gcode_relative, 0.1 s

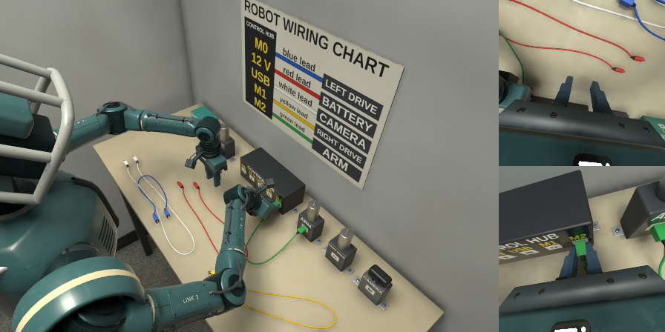R 633 -2 46, 71 -1 -70, 0 -100 1, 17. L 499 157 131, 0 1 -100, -1 100 1, 34. Base. Camera 123 -541 954, 43 57 -70, 80 -61 0

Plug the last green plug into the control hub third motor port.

T1 G91 G1 X0.0 Y0.0 Z0.0 A0.0 B0.0 C0.0 S33.8
